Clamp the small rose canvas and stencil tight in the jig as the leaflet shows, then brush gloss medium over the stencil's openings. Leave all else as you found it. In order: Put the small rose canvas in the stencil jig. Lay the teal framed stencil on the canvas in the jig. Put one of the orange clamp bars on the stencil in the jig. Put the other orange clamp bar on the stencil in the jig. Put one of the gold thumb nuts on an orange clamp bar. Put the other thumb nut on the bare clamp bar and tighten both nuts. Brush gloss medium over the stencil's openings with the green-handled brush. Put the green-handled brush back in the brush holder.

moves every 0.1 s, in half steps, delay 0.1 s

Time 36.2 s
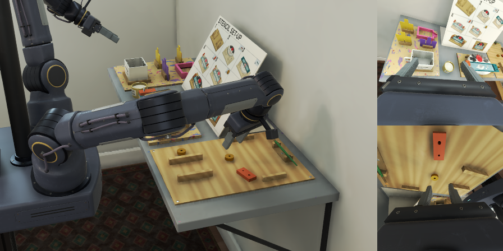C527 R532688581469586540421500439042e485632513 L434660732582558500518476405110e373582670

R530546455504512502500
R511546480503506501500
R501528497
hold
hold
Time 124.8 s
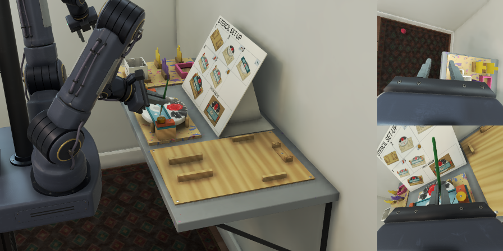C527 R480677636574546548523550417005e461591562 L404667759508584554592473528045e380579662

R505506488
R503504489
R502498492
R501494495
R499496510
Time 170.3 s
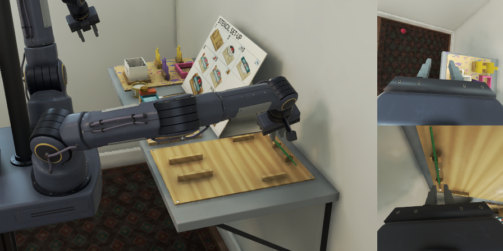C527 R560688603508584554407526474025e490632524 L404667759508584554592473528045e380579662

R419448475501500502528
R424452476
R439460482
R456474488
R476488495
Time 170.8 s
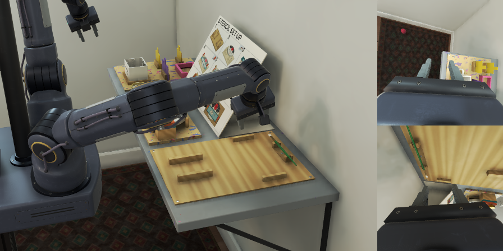C527 R542675597508584554407526474060e478621513 L404667759508584554592473528045e380579662

R492498498
hold
hold
hold
hold
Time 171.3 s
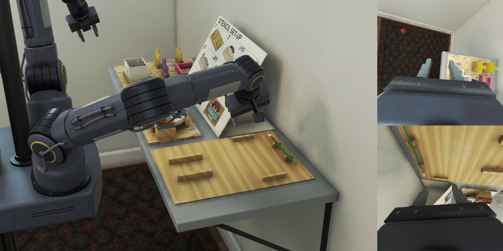C527 R540675597508584554407526474060e478620512 L404667759508584554592473528045e380579662

hold
hold
hold
hold
hold
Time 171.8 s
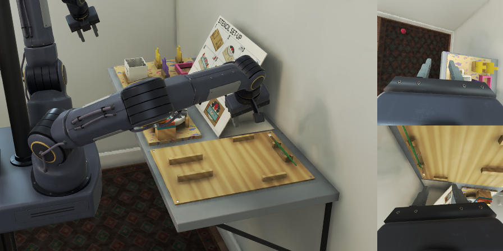C527 R540675597508584554407526474060e478620512 L404667759508584554592473528045e380579662

hold
hold
hold
hold
hold
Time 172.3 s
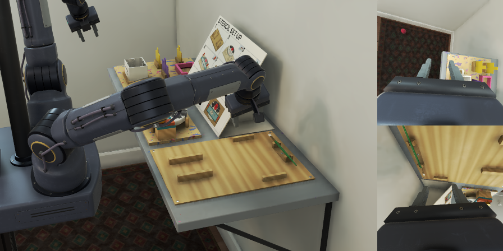C527 R540675597508584554407526474060e478620512 L404667759508584554592473528045e380579662

hold
hold
hold
hold
hold
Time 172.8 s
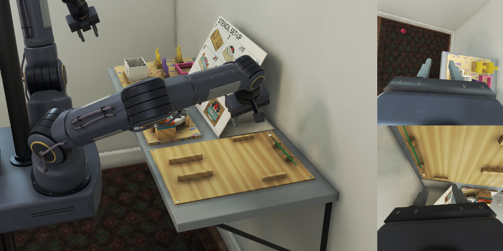C527 R540675597508584554407526474060e478620512 L404667759508584554592473528045e380579662

done
